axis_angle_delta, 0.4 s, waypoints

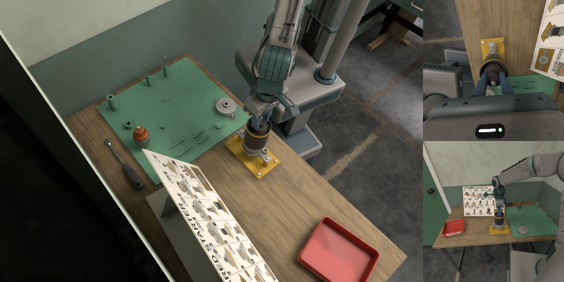R 345 320 183, 0 0 -100, 98 22 0, 28. Camera 701 711 910, -24 -46 -86, -90 44 1

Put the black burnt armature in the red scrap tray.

position: -0.1 0.1 10.5; rotation: 0.67 -0.70 0.25 0.2; gripper: 0.0
